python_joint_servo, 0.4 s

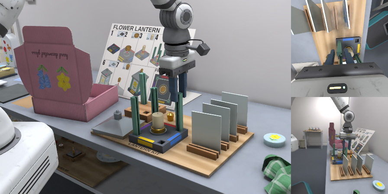R joints 43 39 104 0 37 78, 449 -364 144, 0 0 -100, -85 52 0, 31. Torso joints 518. Base. Camera -460 -426 488, 92 16 -35, 15 -99 -6
arm.servo_j([0.753, 0.677, 1.823, 0.005, 0.638, 1.359])
arm.gripper.move(0.031)
torso.move(0.518)
base.move(0.000, 0.000, 0.000)

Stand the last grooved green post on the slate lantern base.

arm.servo_j([0.708, 0.593, 1.784, 0.004, 0.762, 1.249])
arm.gripper.move(0.032)
